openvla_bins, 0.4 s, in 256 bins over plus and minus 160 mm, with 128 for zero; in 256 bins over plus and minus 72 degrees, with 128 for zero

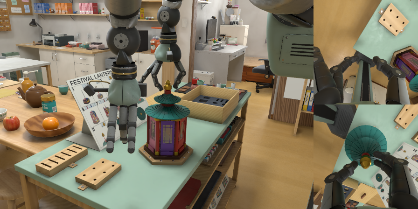R 39 -72 919, 0 94 33, -100 3 -8, 38, tips 0 -29 144, 23 27 146, 0 27 146, -23 97 134. L -80 73 656, -2 95 33, -1 -33 95, 33, tips 0 26 144, 23 -103 129, 0 -24 147, -23 -103 129. Base. Camera 1310, 1 -94 -33

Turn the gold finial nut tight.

128 117 124 128 128 128 70 128 128 128 128 128 128 128 128 128 128 129 127 128 128 128 128 128 128 67 128 128 128 128 128 128 128 128 128 128 128 128 128 128 128
